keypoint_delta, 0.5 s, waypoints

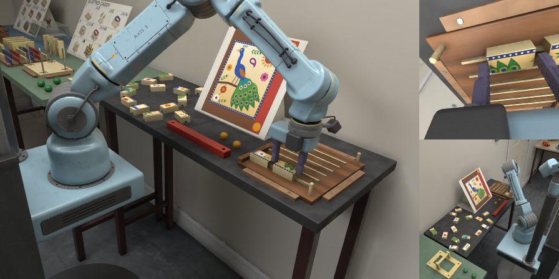R 217 400 679, 1 100 1, -68 0 73, 58. Base. Camera 443, 2 45 90, 100 -4 0

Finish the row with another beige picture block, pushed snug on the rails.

R431472571516500506483501490
